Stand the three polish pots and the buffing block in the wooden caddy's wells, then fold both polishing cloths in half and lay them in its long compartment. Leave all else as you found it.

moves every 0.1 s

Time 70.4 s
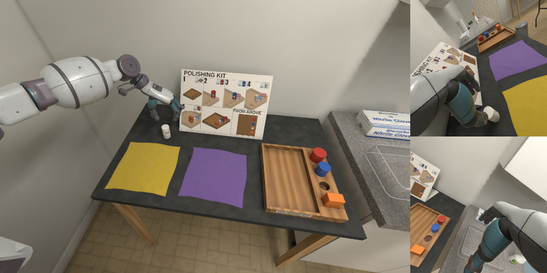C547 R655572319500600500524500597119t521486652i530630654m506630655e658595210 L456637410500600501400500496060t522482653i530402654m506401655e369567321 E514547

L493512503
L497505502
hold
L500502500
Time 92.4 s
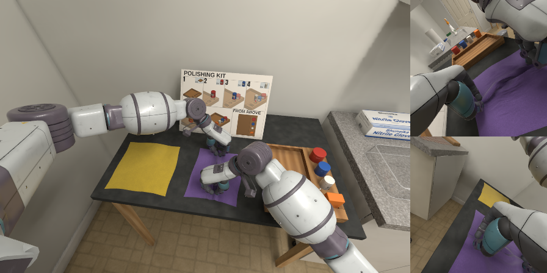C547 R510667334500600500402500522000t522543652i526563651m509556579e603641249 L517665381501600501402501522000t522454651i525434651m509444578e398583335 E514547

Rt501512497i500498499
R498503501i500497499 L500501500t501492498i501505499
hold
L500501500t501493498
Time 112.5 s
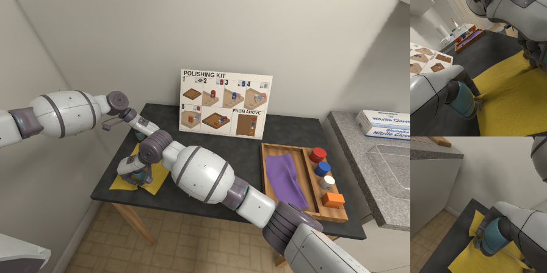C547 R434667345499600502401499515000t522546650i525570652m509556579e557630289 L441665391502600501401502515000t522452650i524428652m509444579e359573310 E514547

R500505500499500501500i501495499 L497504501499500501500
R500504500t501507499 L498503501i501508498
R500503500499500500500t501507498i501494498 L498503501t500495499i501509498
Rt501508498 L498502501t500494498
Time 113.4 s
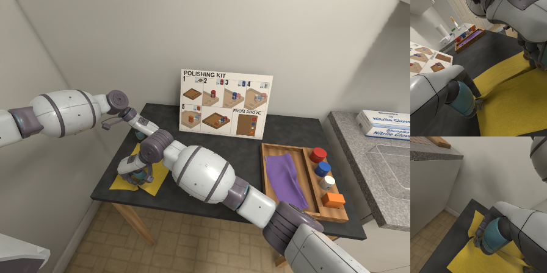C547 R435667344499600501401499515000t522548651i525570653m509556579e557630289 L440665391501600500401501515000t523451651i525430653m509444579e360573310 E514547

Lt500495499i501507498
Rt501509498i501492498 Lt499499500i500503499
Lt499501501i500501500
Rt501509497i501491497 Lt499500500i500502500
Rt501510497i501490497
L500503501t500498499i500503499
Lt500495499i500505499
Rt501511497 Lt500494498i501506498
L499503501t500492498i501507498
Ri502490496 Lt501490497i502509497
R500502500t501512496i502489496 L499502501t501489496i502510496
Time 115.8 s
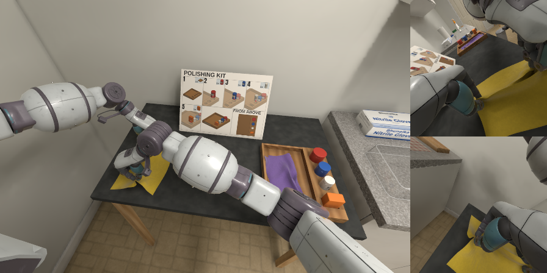C547 R435658345499600501401499515000t521550652i525568654m509556579e560624295 L440656390501600500401501515000t522452652i525431654m509444579e358569309 E514547

hold
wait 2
R500484499 L501485500
R501468499 L502468500e495486499
R508456499i501496499 L508455500t500495499i501505499e496482500
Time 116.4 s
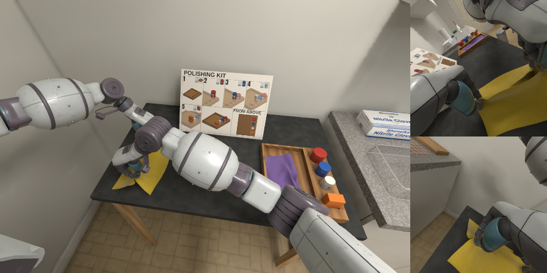C547 R435653344499600501401499515000t521550652i525568654m509556579e561621297 L441652390501600500401501515000t522452652i525431654m509444579e356566308 E514547

R517456497 L517456497499501500500t500496499i501504499e499486503
R532464497 L533465496e506493510
R545479495t502506498i501494498 L546479496t500494498i501505498e512499515
R553490496499501500500t502508498i501493498 L553490496t500493498i501507498e518504519
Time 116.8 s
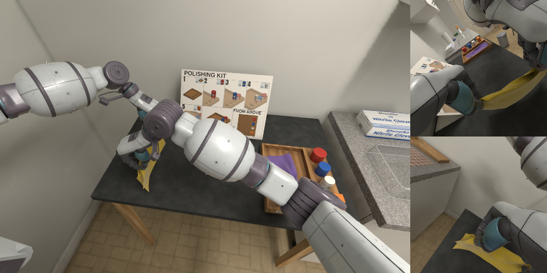C547 R448636343498600501401498515000t521550652i525568654m509556579e572618299 L453635388501600500401501516000t522452653i525431654m509444579e359562312 E514547

R555496496t502509497i501491497 L554495496t500495499i500505499e520505520
R555500495t502510496i501490496 L555499493e522507521
R554500494t502511496i502489496 L554499493e524507522
R554499495t500497501i499503501m499499514 L554497494t500494498i501506498e526506522
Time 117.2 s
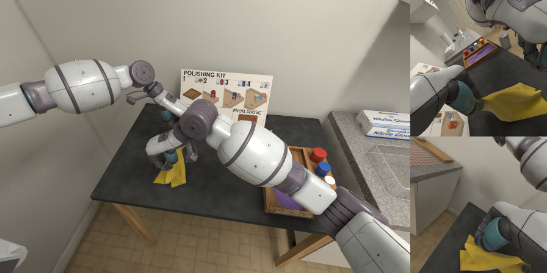C547 R468635341498600501401498516000t521552652i525566653m509556579e591618291 L474633386500600499401501516000t522452653i525431655m509444579e368565321 E514547

R555499495t501500502i500500502 L554498495e528505522
R555500495499500499500 L555500494e530506522
R555500495t501500500i501497500 L555499494e532505522
R555500495t501507498i501492498m501500500 L554498494e534505521
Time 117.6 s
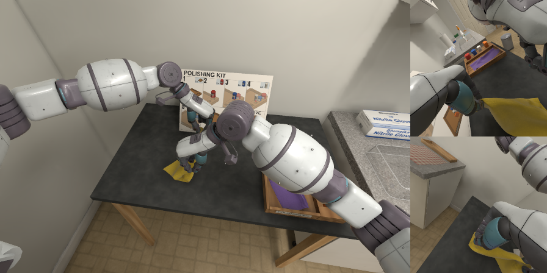C547 R494634338499600501401499516000t521550654i525568656m508555592e610616281 L500632383501600499401501516000t522452653i525432655m509444579e381567331 E514547

R548499495t501508498i501492498m501500496 L547498495e531504518
R526500497t500505499i500495499 L526500497
Rt500504499i500497499m500500496 Lt500492498i501507498
R497501501t500502500i500499500m500499499 Lt500490497i501509497
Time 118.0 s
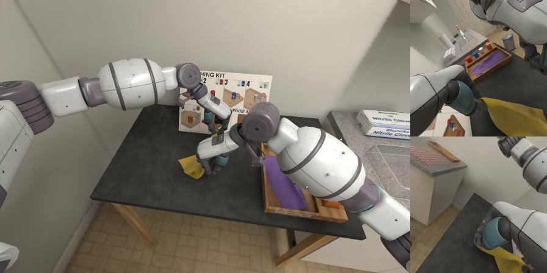C547 R507633337498600501401498516000t521550654i525566655m509555589e619614274 L512632382500600500401500516000t522452653i525432655m509444579e389568336 E514547

Rt500501499m500499502 L496500501500501499500t500494498i501505498
Rm500500504 Lt500494498i501506498
Rt501503499i501497499
Rt501505499i501495499m500500501
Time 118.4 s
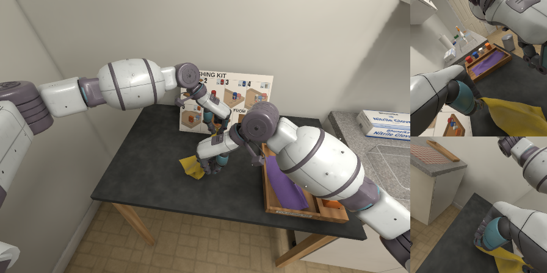C547 R507634337499600500401499516000t520549653i525566655m509554591e620613274 L512632382501600500401501517000t522452653i525431655m509444579e390568336 E514547

Rt501506499m500500497
Rt501505499m500500496
Rt501503499i501497499
Rm499500500
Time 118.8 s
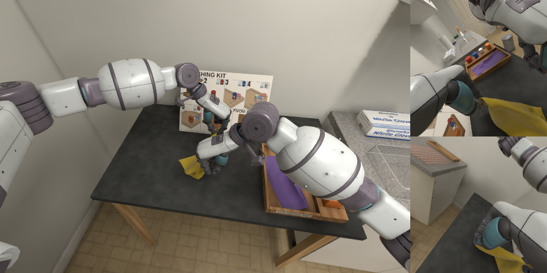C547 R507634337499600500401499516000t521550654i525566656m509554588e620613274 L513632382501600500401501517000t522452653i525431655m509444579e390568336 E514547

Ri500497499m500500501
Ri500496499
Rt500504499m500500499
hold
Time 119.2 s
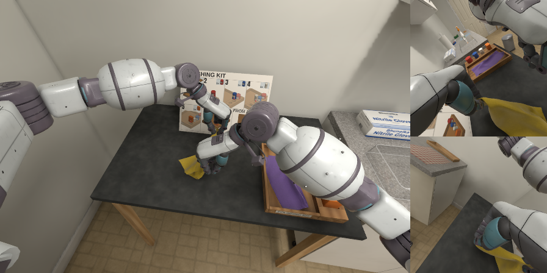C547 R507634337499600500401499516000t521550653i525566656m509554589e620613274 L512632382501600500401501517000t522452653i525431655m509444579e390568336 E514547

Rt501502499i501498499
Rt501501499m500500502
Rt501503499i501497499
Rt500504499i500496499m501500500
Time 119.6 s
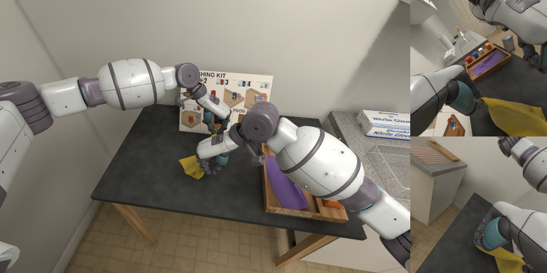C547 R507634337499600500401499516000t521550653i526566655m508554589e620613274 L512632382501600500401501517000t522452653i525431655m509444579e390568336 E514547

R499502501501501500500t500503499i500497499m500500499
R495507505504504499500t500492500i498507501m500500501
R490513508507508497500t500477501i497525502m500500503
R486517511510511496500t501473501i497529500m500500504
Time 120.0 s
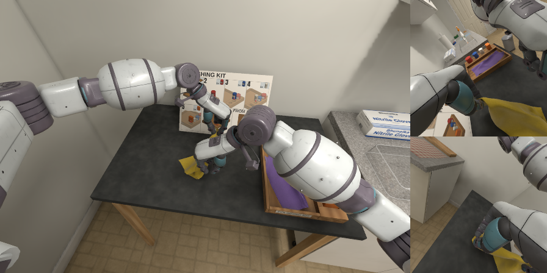C547 R506636339500600504402500520000t521546653i525570656m509554589e618615274 L512632382501600500401501517000t522452653i525431655m509444579e390568336 E514547

R484519513512513496500t501477499i498523498
R484521514512513496500t500488499
R484521514512513495500i499504499
R484521514512513495500
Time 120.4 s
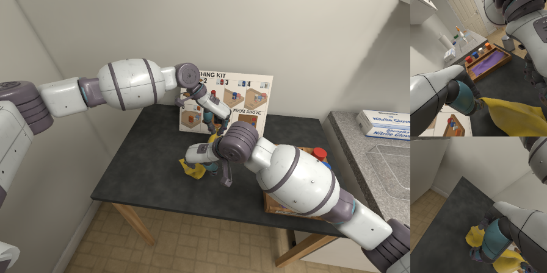C547 R499646346511597520409502540036t521520653i522597655m509554593e611622273 L512632382501600500401501517000t522452653i525431655m509444579e390568336 E514547

R485519512512512496500i500499500
R489514509509509497500i500499500
R493509506506506498500t500501500
R497505504504503499500
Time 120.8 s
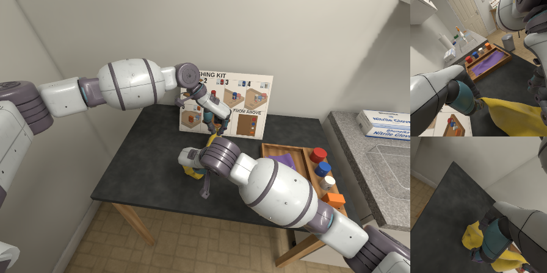C547 R495652350519594530415500553036t521519653i522597655m509554593e603629271 L513632382501600500401501517000t522452653i525431655m509444579e390568336 E514547

R498503501
R499501501501501500500
hold
hold
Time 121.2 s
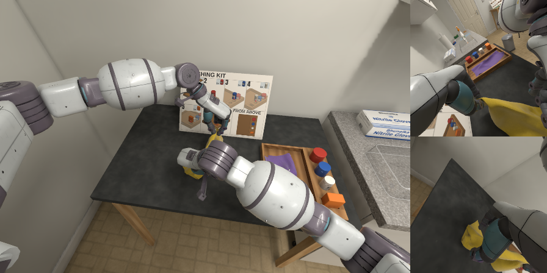C547 R494653351520593531416500554036t521520653i521597655m509554593e602630271 L512632382501600500401501517000t522452653i525431655m509444579e390568336 E514547

hold
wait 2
R503509504
R505517508
R506522510
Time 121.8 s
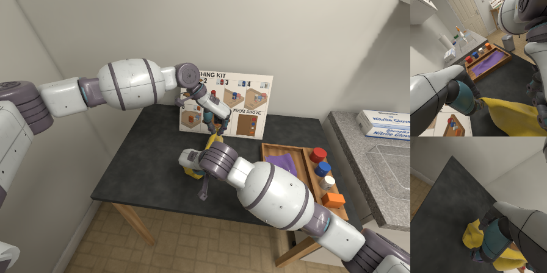C547 R495655352520593531416500554035t521520653i521597655m509554593e603630270 L513632382501600500401501517000t522452653i525431655m509444579e390568336 E514547

R506521510501499499500
R506520509
R505517507
R503510504
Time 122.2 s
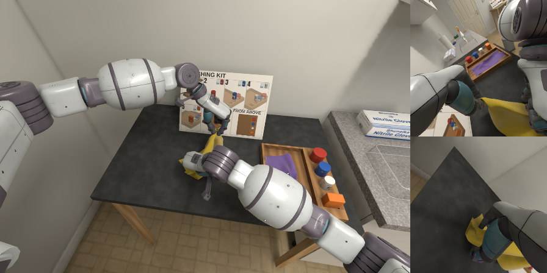C547 R498665356520593532415500553035t521520653i521597655m509554593e603631268 L512632382501600500401501517000t522452653i525431655m509444579e390568336 E514547

hold
hold
Rt500501500i500498500
Rt500505500i500495500
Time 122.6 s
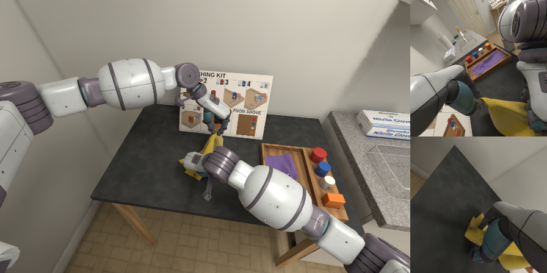C547 R498666357520593532415500553035t521520653i521596655m509554593e604631268 L512632382501600500401501517000t522452653i525431655m509444579e390568336 E514547

Ri500495500
Rt500504500i500495500
Rt500504500i500495500
Ri501495500
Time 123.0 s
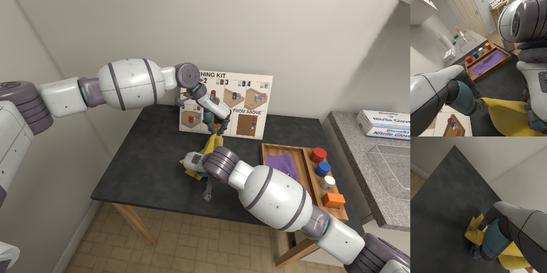C547 R498666357520593532415500553027t521525653i522590655m509554593e604631267 L512632382501600500401501517000t522452653i525431655m509444579e390568336 E514547

Rt500504500i501494500
Rt500504500i501495500
Rt500504500i500495500
Rt500504500i500495500
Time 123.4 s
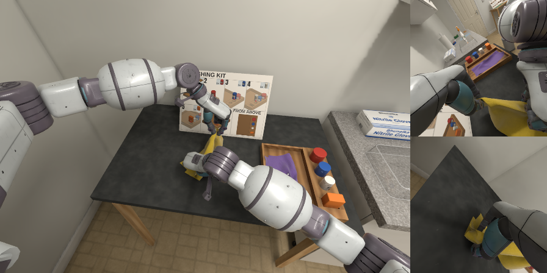C547 R498666357520593532415500553020t521529653i523585655m509554593e604631267 L512632382501600500401501517000t522452653i525431655m509444579e390568336 E514547

Rt500504500i500495500
Rt500504500i501494500
Rt500505500i501494500
Rt500505500i501494500
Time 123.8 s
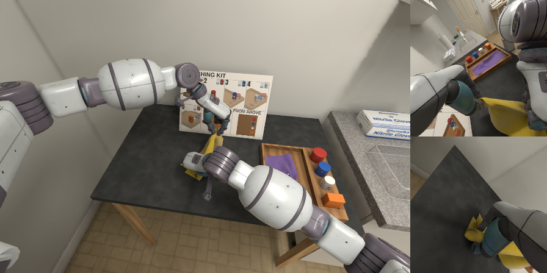C547 R498666357520593532415500553011t521534653i524578655m509554593e604631267 L512632382501600500401501517000t522452653i525431655m509444579e390568336 E514547

Rt500505500i501494500
Rt500505500i501494500
Rt500505500i501494500
Rt500505500i501494500
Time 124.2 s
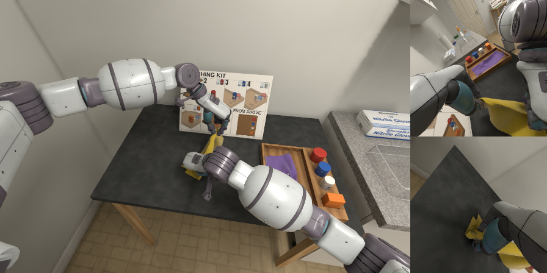C547 R498666357520593532415500553002t522540653i525571655m509554593e604631267 L512632382501600500401501517000t522452653i525431655m509444579e390568336 E514547

Rt500505500i501494500
Rt500505500i501493499
Rt500505500i501493499
Rt500506499
